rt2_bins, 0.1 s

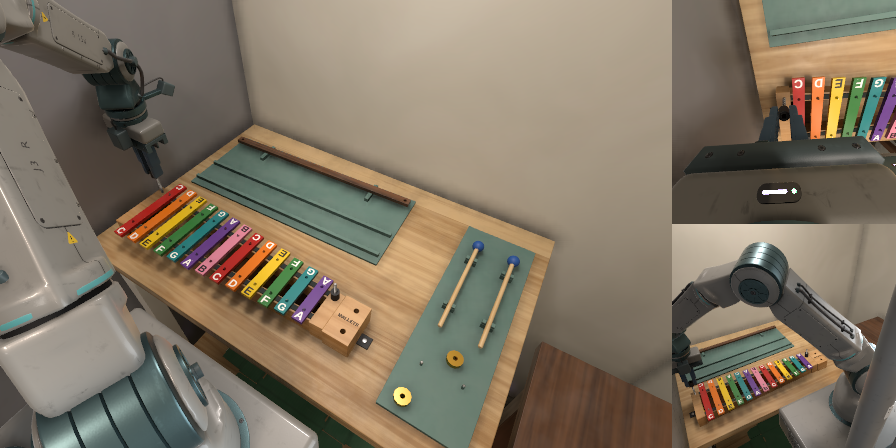R 394 440 928, -1 -1 -100, 0 -100 1, 14. Camera 67 -213 1436, 58 36 -73, 53 -85 1

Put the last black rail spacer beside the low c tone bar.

0 128 128 126 128 128 128 234
